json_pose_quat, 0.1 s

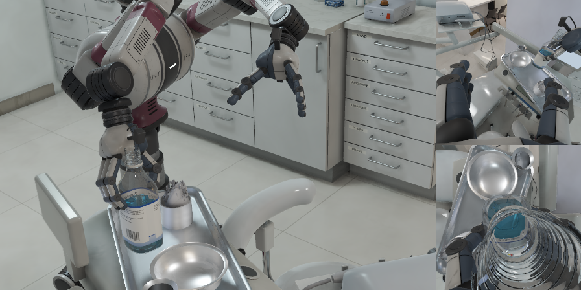R 445 -571 150, 34 -30 -89, -41 -90 14, 62, tips 0 -42 145, 23 39 147, 0 38 147, -23 30 146. L 611 -295 272, 15 -88 -45, -98 -17 0, 126, tips 0 76 145, 23 -74 147, 0 -74 147, -23 -74 147. Camera 1152 -1448 814, -45 77 -45, 88 47 -6
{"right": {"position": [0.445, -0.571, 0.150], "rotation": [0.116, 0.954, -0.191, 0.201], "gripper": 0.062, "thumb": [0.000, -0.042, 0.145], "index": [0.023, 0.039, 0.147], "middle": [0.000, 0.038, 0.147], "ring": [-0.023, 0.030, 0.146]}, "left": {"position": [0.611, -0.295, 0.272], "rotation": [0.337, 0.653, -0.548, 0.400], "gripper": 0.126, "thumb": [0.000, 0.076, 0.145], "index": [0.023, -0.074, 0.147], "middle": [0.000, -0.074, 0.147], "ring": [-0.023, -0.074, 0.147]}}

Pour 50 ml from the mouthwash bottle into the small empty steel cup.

{"right": {"position": [0.439, -0.554, 0.145], "rotation": [0.093, 0.947, -0.157, 0.265], "gripper": 0.048, "thumb": [0.000, -0.022, 0.141], "index": [0.023, 0.027, 0.144], "middle": [0.000, 0.024, 0.145], "ring": [-0.023, 0.028, 0.145]}, "left": {"position": [0.611, -0.294, 0.272], "rotation": [0.337, 0.653, -0.547, 0.400]}}
